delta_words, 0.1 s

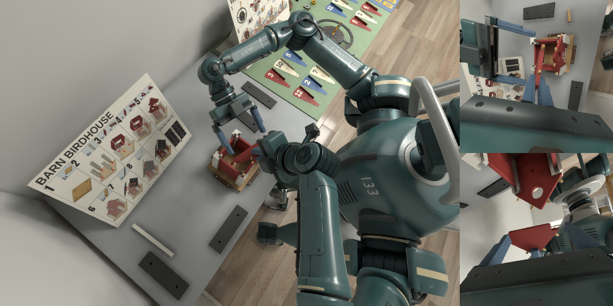R 106 570 275, 52 52 -68, 79 -1 61, 110. L 128 533 218, -31 86 42, 53 52 -68, 7. Base. Camera 819, 9 92 37, 99 -10 0

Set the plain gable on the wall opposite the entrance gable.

R right 38 up 1 away 26 tipaway 0 L left 6 down 3 away 12 tipnear 2 ccw 1 tipright 3 close 7 B500500500
